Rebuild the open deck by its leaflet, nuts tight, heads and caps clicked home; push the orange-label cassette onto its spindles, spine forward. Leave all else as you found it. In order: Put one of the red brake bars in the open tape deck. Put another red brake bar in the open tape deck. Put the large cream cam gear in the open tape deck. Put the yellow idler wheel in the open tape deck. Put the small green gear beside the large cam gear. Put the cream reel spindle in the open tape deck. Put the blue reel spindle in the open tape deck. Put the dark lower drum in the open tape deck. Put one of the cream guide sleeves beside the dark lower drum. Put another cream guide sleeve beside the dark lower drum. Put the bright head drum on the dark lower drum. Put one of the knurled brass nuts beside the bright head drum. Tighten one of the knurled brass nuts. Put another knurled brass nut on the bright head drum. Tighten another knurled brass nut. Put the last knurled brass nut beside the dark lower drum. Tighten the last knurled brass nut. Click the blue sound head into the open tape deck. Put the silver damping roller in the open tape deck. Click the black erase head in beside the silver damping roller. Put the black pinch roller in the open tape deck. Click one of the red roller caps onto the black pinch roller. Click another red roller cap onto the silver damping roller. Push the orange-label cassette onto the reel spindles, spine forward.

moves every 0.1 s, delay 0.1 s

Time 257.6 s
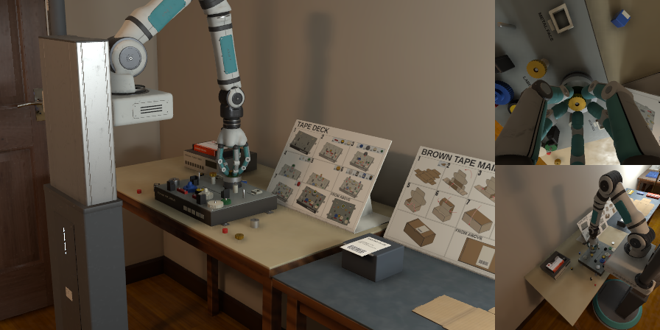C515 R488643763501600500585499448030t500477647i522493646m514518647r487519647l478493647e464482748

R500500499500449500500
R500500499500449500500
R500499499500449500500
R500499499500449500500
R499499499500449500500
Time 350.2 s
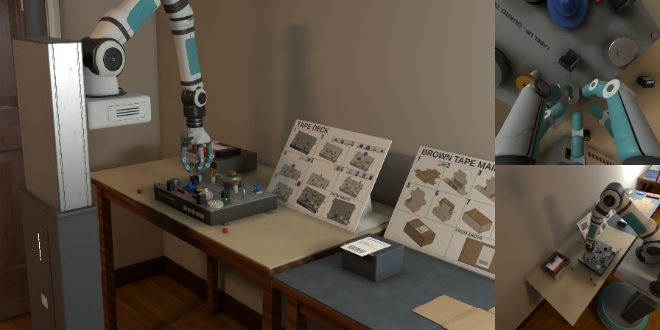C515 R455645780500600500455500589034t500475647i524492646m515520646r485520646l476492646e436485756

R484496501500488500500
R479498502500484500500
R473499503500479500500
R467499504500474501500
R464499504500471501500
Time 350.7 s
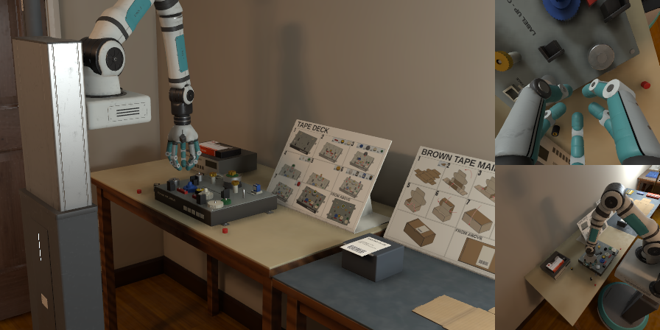C515 R443644782501600500429501571034t500475647i524492646m515520646r485520646l476492646e429483758

R464499504500471500500
R465499503500473500500
R469499503501477500500
R474500502500481501500
R480500502500486501500
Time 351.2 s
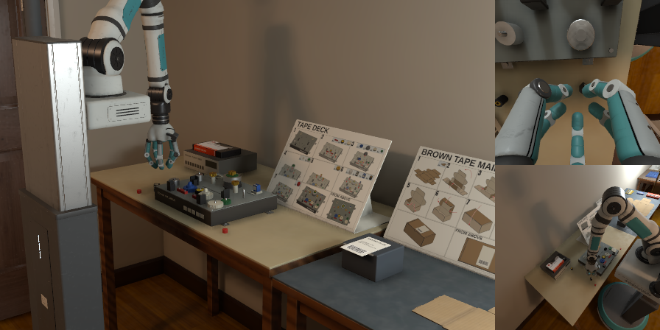C515 R424644784501600500404501528034t500475647i524492646m515520646r485520646l476492646e417481763

R486499501500491500500
R492499500500496500500
hold
hold
R501501498501499500500
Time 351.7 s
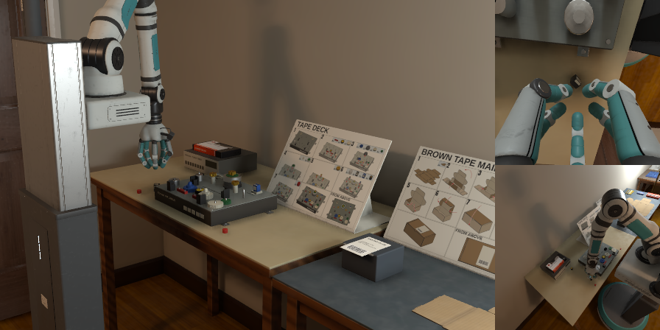C515 R419644785500600500401501516034t500475647i524492646m515520646r485520646l476492646e413481765

R500509499501497500500
R499518501500496500500
R499524502500496500500
R500526501500496500500
R500526499
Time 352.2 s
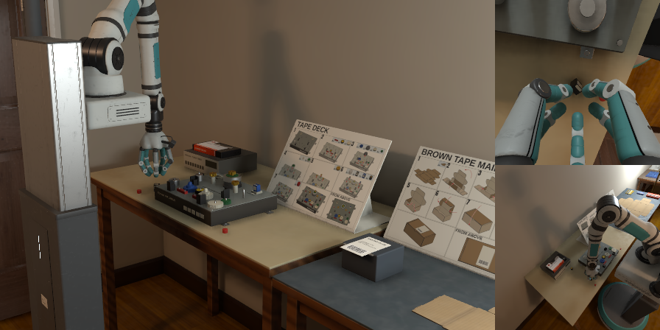C515 R419653786500600500401500510034t500475647i524492646m515520646r485520646l476492646e414488770

R500524498501499500500
R500519499
R500513499
R500506499500500500500
hold
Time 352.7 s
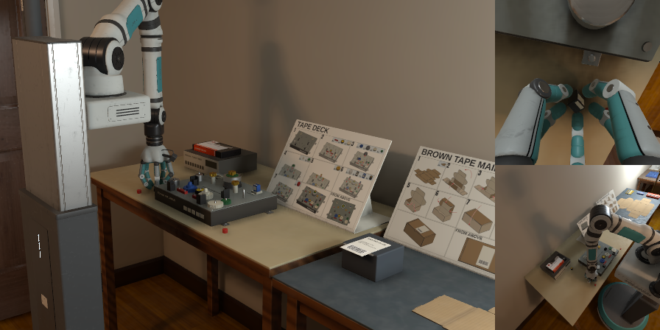C515 R419664786500600500400500509034t500475647i524492646m515520646r485520646l476492646e416499777

hold
Rt500502500i499500500m499499500r500499500l501500500
Rt500505500i496501500m497497500r502496500l504501500
Rt500505500
Rt500505500i496501500m497496500r503497500l504501500
Rt500505500i496502500m498496500r503497500l504501500
Rt500505500i496502500m498496500r503497500l504501500
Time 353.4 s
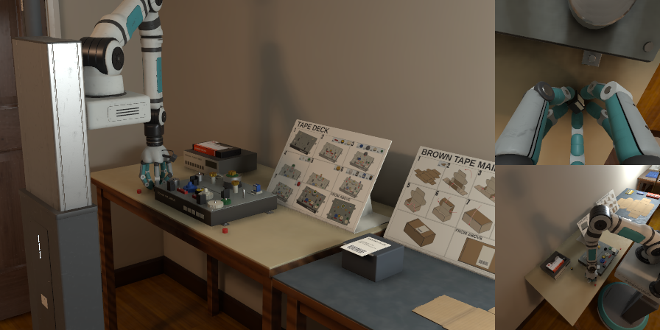C515 R419664786500600500400500509025t500480647i520493646m512517646r487517646l479493646e416499777

Rt500505500i496502500m497496500r503496500l504502500
Rt500500499i496501500m500500499r500499500l504502500
Rt500500499i496501500m500500499r500500499l504502500
Ri495501500l505501500
Ri495501500l500500499
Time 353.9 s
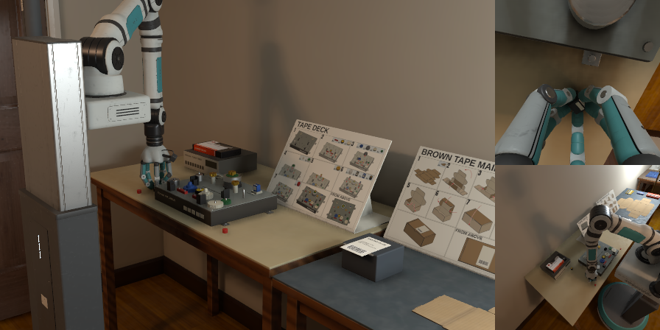C515 R419664786500600500400500509021t500482647i515495647m511515647r489516647l484495647e416499777

Rt500505498i495501497m497496498r503495498l505502497
Rt500511494i487504491m491488492r509487492l514504491
Rt500513493i484505489m490486490r511484490l518505489
R500498499m491487491
R500491499i486504491r509487491
